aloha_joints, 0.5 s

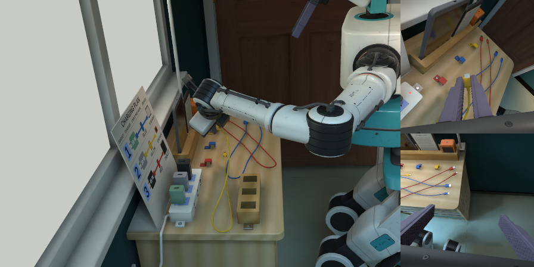R joints 118 81 -65 137 -65 95 -125, 327 -250 278, 46 23 -85, 19 -97 -16, 128. L joints 89 80 -86 105 128 -61 -8, 467 252 143, 24 -70 -67, -48 -68 55, 15. Torso joints 235. Camera 34 1361 709, 36 -82 -44, -93 -35 -10
[1.547, 1.394, -1.494, 1.833, 2.238, -1.065, -0.135, 0.11, 2.053, 1.409, -1.126, 2.384, -1.128, 1.659, -2.180, 1.00, 0.235]

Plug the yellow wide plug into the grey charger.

[1.592, 1.452, -1.478, 1.787, 2.243, -1.209, 0.461, 0.00, 2.053, 1.409, -1.126, 2.385, -1.128, 1.659, -2.180, 1.00, 0.235]
